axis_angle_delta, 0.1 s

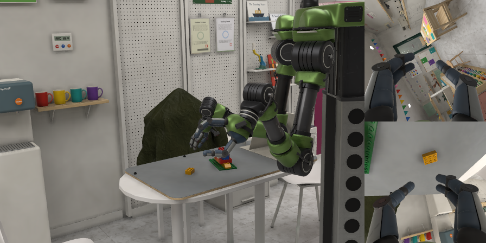R 509 -294 878, 44 -10 -89, 52 84 16, 43, tips 0 -31 145, 12 29 146, -12 29 146. L 491 550 1112, 91 28 -29, -39 38 -84, 43, tips 0 30 145, 12 -29 146, -12 -29 146. Base. Camera 512 1730 1422, 3 -98 -20, -100 -2 -4

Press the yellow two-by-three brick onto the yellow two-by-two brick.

right position: 1.7 1.1 -0.8; rotation: -0.14 0.70 0.70 22.3; gripper: 4.3; thumb: 0.0 -0.1 0.0; index: 0.0 0.0 0.0; middle: 0.0 0.0 0.0
left position: 0.0 0.0 0.0; gripper: 4.3; thumb: 0.0 0.0 0.0; index: 0.0 0.0 0.0; middle: 0.0 0.0 0.0
base: 0.0 0.0 0.0
